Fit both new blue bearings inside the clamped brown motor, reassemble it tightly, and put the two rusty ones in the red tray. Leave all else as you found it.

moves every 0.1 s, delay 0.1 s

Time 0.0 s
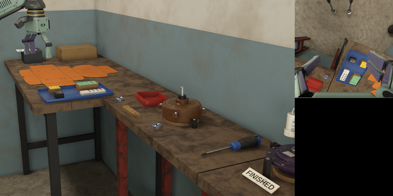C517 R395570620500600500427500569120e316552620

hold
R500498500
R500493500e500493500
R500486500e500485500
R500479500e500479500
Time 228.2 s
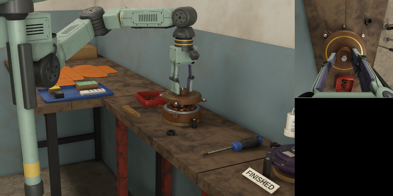C517 R530592586500600500410500457044e448538624

R500510499
R500508500
R500505500
R500502500
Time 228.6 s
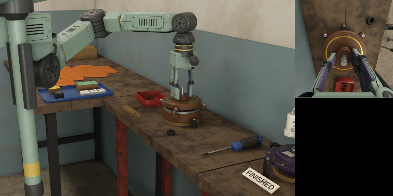C517 R530596586500600500410500457044e448540625

hold
hold
hold
R500501501499500499500
R499501502498500499500
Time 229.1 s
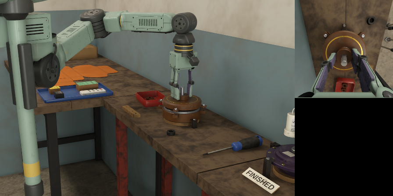C517 R530596586500600500410500457044e448540625

hold
hold
hold
R500501499
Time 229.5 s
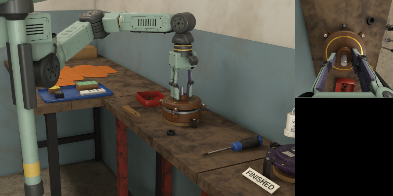C517 R530596586501600499410500457044e447540626

hold
hold
hold
hold
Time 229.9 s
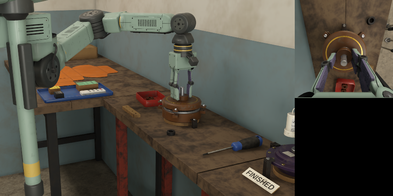C517 R530597586501600499410500457044e447541626

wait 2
R501509500
R501518499
R500512499
R500501500
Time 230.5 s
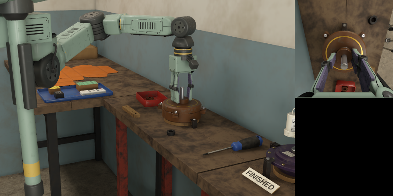C517 R530600586501600499410500457044e448542626

hold
hold
R500498500
R500496500
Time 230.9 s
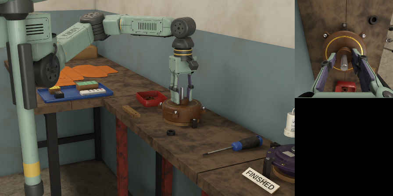C517 R530600586501600499410500457044e448542626

hold
hold
R500501500
R500503500499500499516
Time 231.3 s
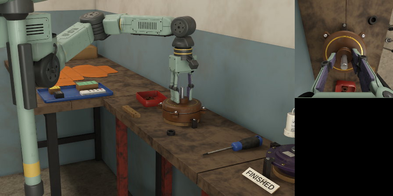C517 R530599586501600499410500457044e448542626

R500503500
R500501500500500500500
hold
R500500500
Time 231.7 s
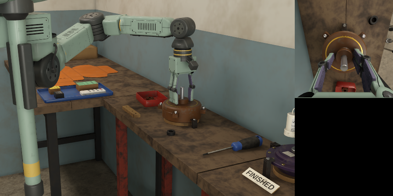C517 R530600586501600498410501457059e447543626

hold
R500498499
R502487498
R505477494
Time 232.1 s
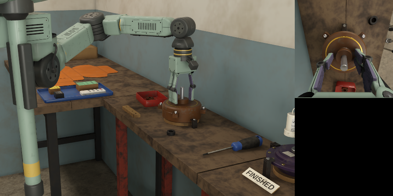C517 R530599586501600498410500457060e447542626

R512477482
R521483469500497500486
R527492461500484501500
R529500458500470501500
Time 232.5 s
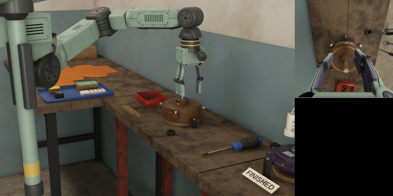C517 R537591576501600498412500453058e454538621

R531502456500462500500
R530502457500461500500e537503470
R530502457500461500500e537506468
R530503456500461500500e535502463
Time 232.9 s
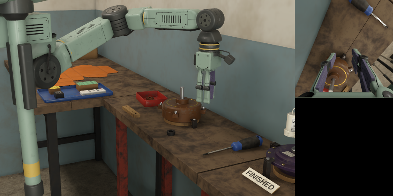C517 R550591557500600499450499414046e471536608

R530502457501461500500
R530502457501461500500
R530503458500461500500
R529504459500463499500
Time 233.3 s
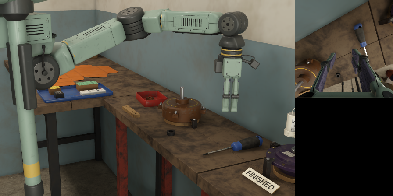C517 R563592539499600500506500400046e486536590

R524509466500474499500
R519514473500484499500
R512518484
R506517492500498499500
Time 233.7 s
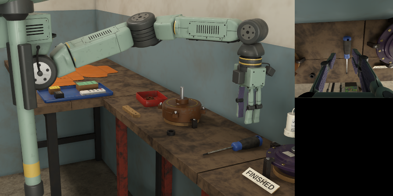C517 R573597525500600500540500408046e495539573

R502511498
hold
R500500501500500500500
hold
hold
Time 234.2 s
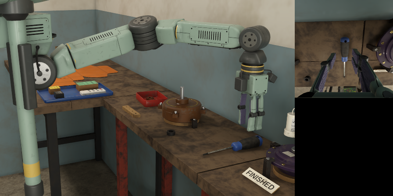C517 R574600524500600500540500408046e497542571

R501512499
R501524499500499500500
R501531498
R501531499
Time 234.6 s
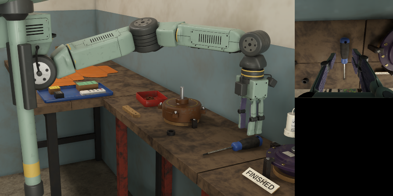C517 R574605524500600500541500409046e497544571

R501525499
R501518500
R500509500
hold
